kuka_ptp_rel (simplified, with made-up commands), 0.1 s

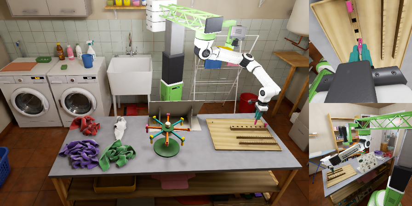R joints -75 78 108 81 -80 -70 -72, 759 261 139, 0 0 -100, 89 -46 0, 11. Torso joints 586. Base. Camera 1481 -978 1074, -74 37 -56, 44 90 0

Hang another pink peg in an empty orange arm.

PTP_REL {A1 1.39, A2 1.06, A3 0.45, A4 3.54, A5 0.04, A6 -0.21, A7 -4.80}
GRIP(0.0)
